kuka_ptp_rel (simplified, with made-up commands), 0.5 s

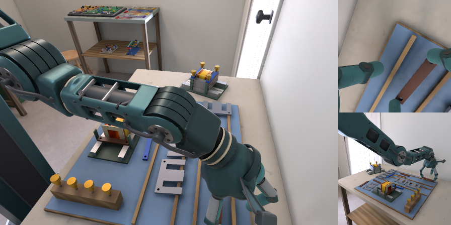R joints 9 46 46 11 -38 166, 735 -84 68, 26 0 -97, -97 1 -26, 75, tips 0 -25 147, 48 28 153, -49 29 152. Torso joints 673. Base. Camera 665 -288 455, -21 74 -64, 97 25 -3

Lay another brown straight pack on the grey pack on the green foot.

PTP_REL {A1 0.04, A2 -0.05, A3 1.11, A4 -0.21, A5 -1.07, A6 0.27}
GRIP(59.6)
SET_torso({t1 44.3})
